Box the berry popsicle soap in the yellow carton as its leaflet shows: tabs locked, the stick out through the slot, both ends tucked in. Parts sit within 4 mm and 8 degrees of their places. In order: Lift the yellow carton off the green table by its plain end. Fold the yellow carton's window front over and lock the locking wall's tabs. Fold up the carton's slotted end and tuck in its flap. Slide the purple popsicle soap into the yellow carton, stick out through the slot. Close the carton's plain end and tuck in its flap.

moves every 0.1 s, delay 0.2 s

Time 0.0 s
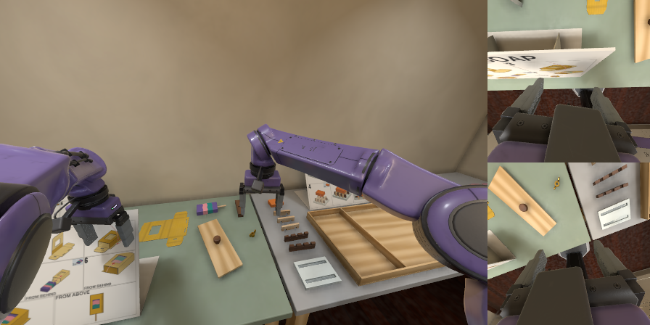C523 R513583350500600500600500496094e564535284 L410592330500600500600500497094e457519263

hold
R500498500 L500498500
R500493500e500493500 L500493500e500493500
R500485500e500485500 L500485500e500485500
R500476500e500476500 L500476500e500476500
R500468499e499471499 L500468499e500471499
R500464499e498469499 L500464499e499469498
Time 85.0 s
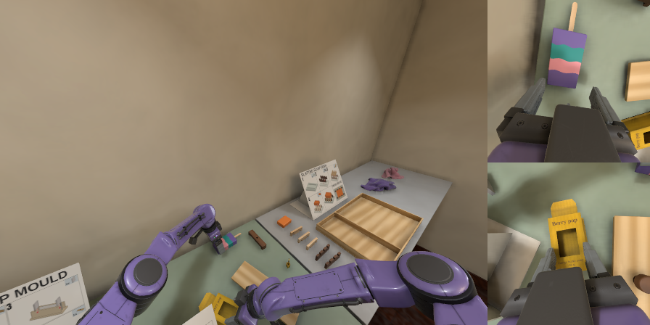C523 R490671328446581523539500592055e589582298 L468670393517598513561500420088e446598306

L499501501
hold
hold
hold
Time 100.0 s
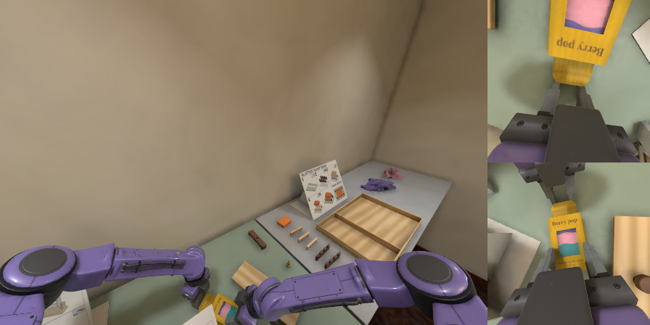C523 R491671328447582522539500592055e589582298 L458680341501600499460500408035e403579297

L518479493492500482500
L520479492493500484500
L520483492493500484500
L518486493493500483500e488512492
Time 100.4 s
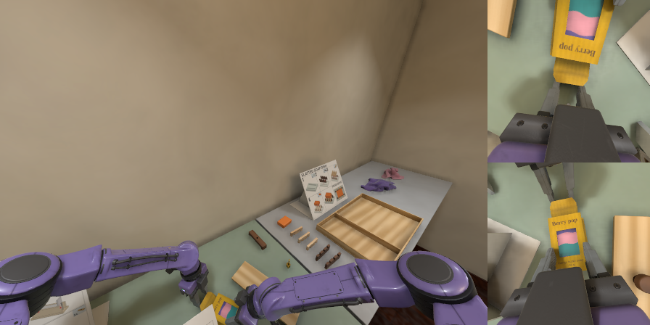C523 R491671328447582522539500592055e589581298 L462675340518598492460500408035e398580295

L517490493493500484500e490514494
L515494494494500485500
L515499494495500488500
L513503495496500490500
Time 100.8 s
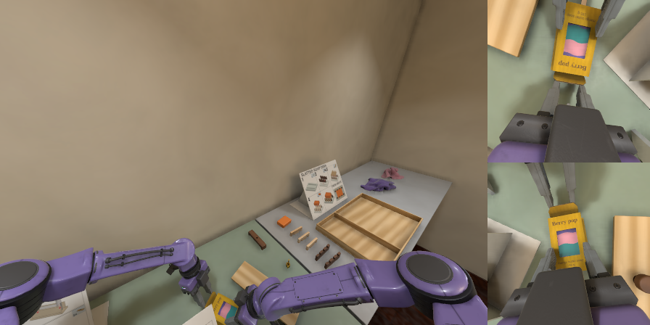C523 R491670328447582522539500592055e589581298 L467671338534593485460500408035e395583292

L511505496497500493500
L509505496
L507505497
L505505498
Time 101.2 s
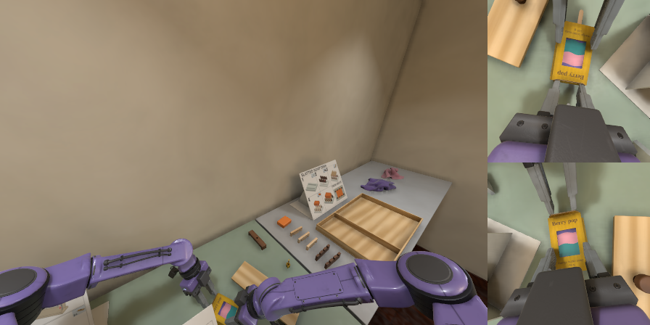C523 R491671328447582522539500592055e589582298 L471671336543588482460500408035e395586292

L503506499500500501500
L501507500501500502500
L500508500502500504500
L499509501502501506500
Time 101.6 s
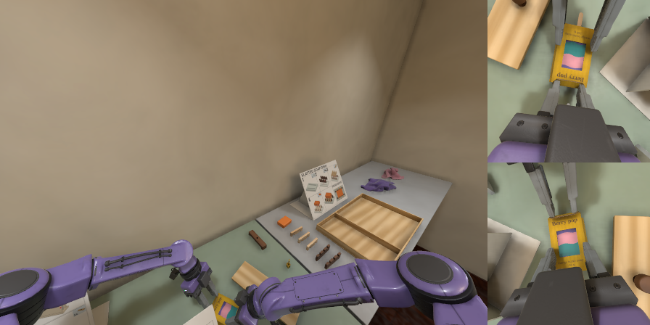C523 R491671328447582522539500592055e589582298 L472672336544588482461500408035e395586292

L497509501503501508500
R500504500 L496509502503500509500
L495509502504500509500
L494509503503500508500
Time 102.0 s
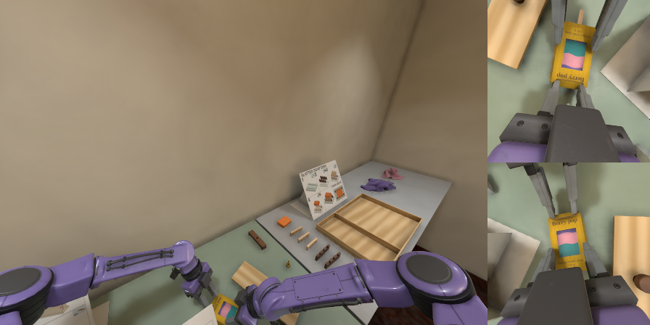C523 R491671328447582523539500592055e589582299 L471672336540590483460500408035e396585293

L492510504502500506500
L490511504502500505500
L488511505502500505500
L488510505502500506500
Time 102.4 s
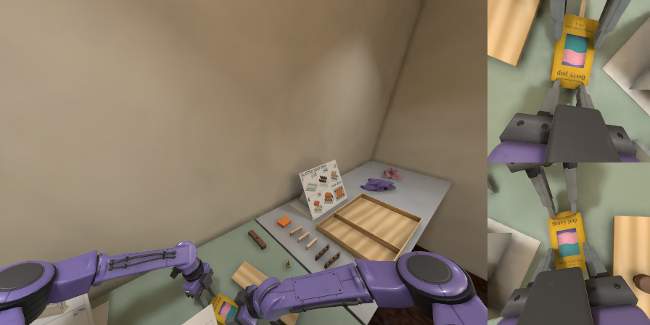C523 R491671328446581523539500592055e589582298 L470673337534593486460500408035e397583294

L491508504
L496503502501500505500
L501500500501500504500
L505499498502500504500
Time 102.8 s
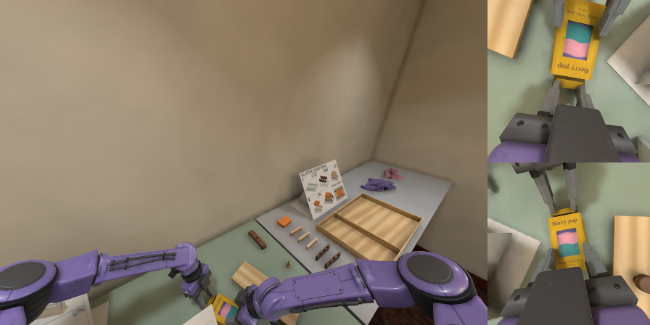C523 R491671328447581522539500592055e589582298 L467676338529595487460500408035e397583294

L508499497
L510499496501500502500
L509499496e503500502
L508498497
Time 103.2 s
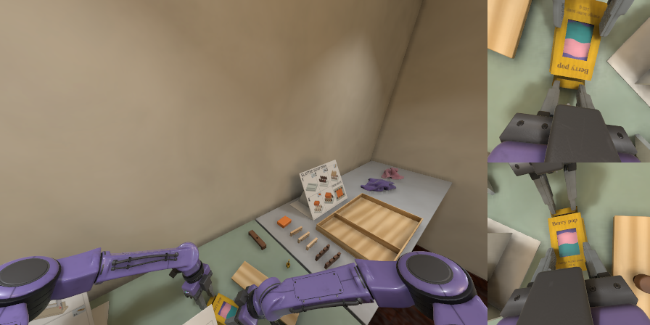C523 R491671328447581522539500592055e589582298 L468675337526596489460500408035e399581295

L503495499502500504500
L494494503504500510500
L482497508506500515500
L472501514507500517500
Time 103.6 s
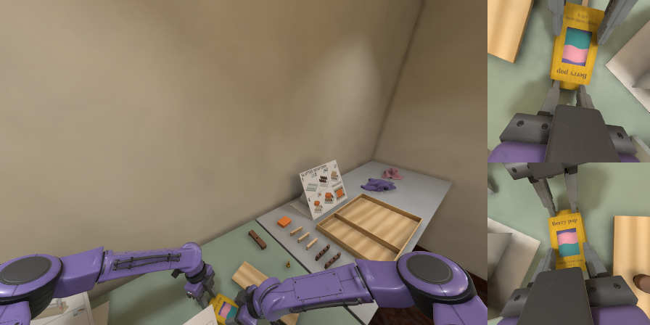C523 R491671328447582522539500592055e589582298 L470674336524597490460500408035e400580296

L474504512506500513500
hold
L492502504
hold
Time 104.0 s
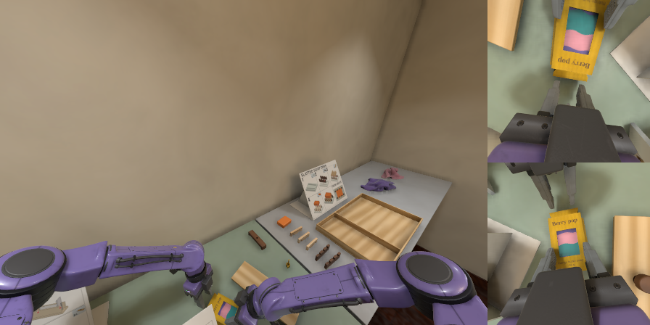C523 R491671328447581522539500592055e589582298 L463674340509600496460500408035e402576297

L499500501500500501500
hold
hold
R503498498498501497500 L501501501500500500523
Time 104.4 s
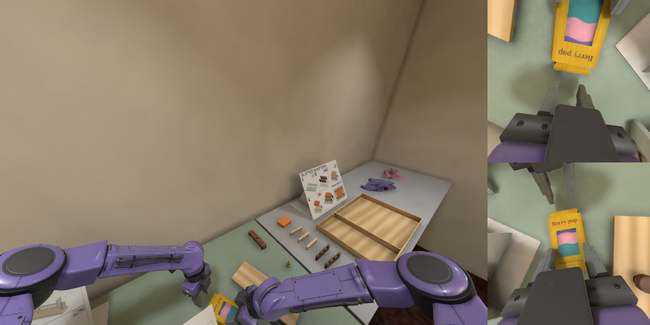C523 R491671328447581522539500592055e589582298 L462674340507600497460500408035e402576297

R508492496497501493503 L502501500
R519491492495501488500 L502502500499500499500
R530493487493501484500 L503501499499500498500
R540501482492500480500e498473497 L503501498499500497500
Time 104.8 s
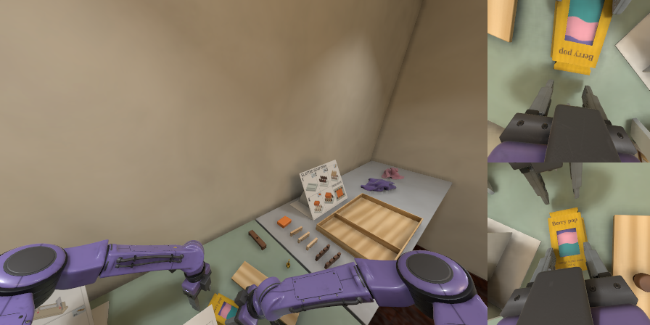C523 R492670327449584521539500592058e589578298 L462674340507600497460500408058e402576296

R544509480491500479500e499479497 L503501498499500497500
R538517483491500479500e492488501 L504502498499500497500
R527522488491500480500 L504503498498500497500
R511520495492500482500 L505503498498500497500
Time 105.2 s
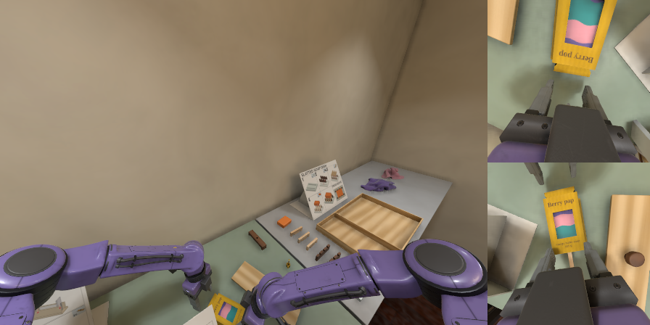C523 R503670322466593515540500592058e588571297 L463675339509600496460500408058e402576296

R498514501493500484500 L505503498
R491506504494500486500 L507502497499500498500
R489500504495500489500 L510502495
R491497503496500492500 L512501494500500500500
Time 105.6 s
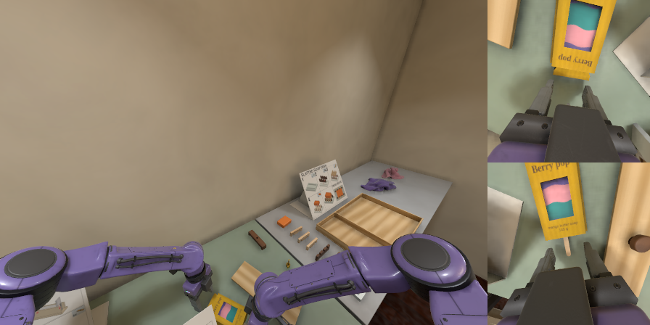C523 R507675320484598507540500592058e579571300 L464676339512599494460500408058e402577296

R493496502497500494500 L512499494501500501500e505501503
L511497495502500503500
L509496496502500504500
R498499501 L508497497502500505500
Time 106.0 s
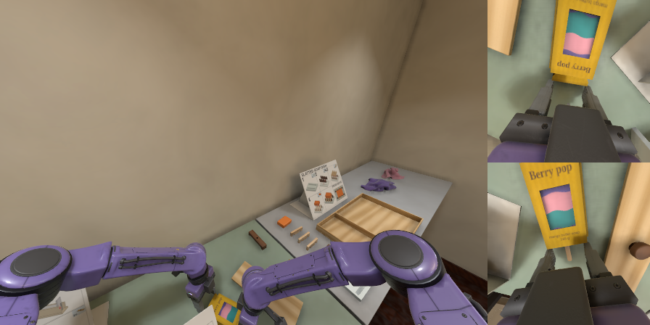C523 R504675321493600503540500592058e573571301 L467676337512599495460500408058e403577297

L506497497
L505498498501500503500
R498500501
hold
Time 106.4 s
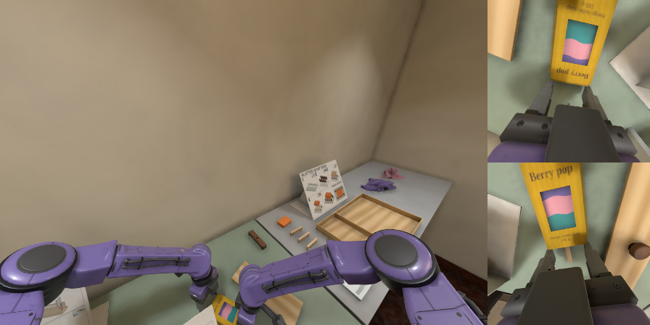C523 R504675322494600502540500592058e572571301 L469675337507600497460500408058e406576299

hold
hold
hold
hold
